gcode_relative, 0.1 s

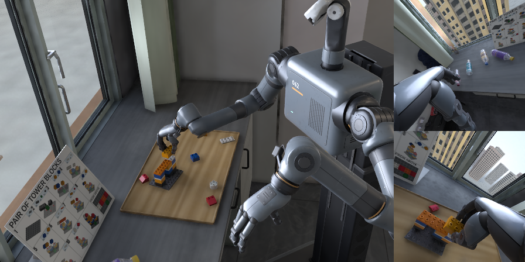R 469 -439 137, 1 0 -100, 57 -82 0, 25, tips 17 25 123, 25 67 124, 6 67 125, -13 42 57. L 511 326 424, 0 0 -100, -100 0 0, 96, tips 17 13 122, 29 -106 123, 6 -107 125, -18 -107 121. Base. Camera 899 954 1240, -31 -76 -58, -91 42 -7

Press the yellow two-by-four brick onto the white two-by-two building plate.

T1 G91 G1 X1.7 Y-1.2 Z-6.6 A-0.2 B0.3 C0.8 S10.6
